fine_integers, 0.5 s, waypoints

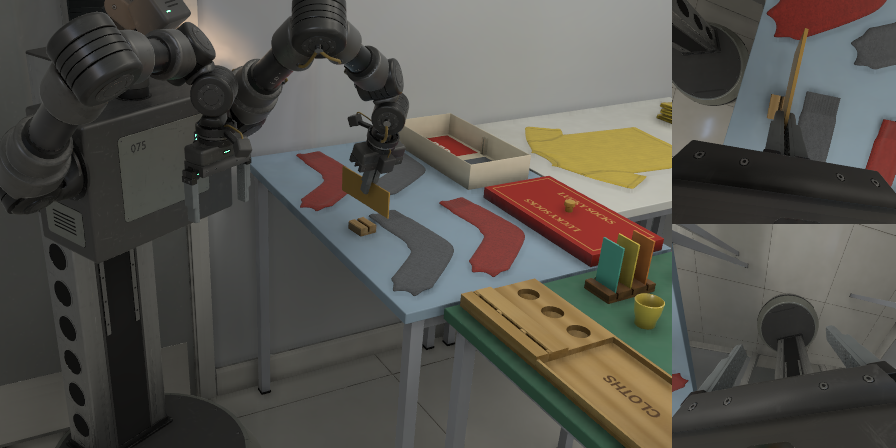R 314 -37 227, 0 0 -100, 0 -100 0, 110. L 308 426 112, -32 11 -94, 33 94 0, 3. Base. Camera 1282 -943 822, -55 71 -43, 78 62 3
31447,-3668,22672,-31415,-2,17,11000,30802,42566,11197,-4650,-27639,-864,320,0,0,0

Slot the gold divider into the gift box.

31452,-3630,22677,-31414,-1,7,11000,29199,55478,14550,-10152,-26233,-1853,48,-30,0,2
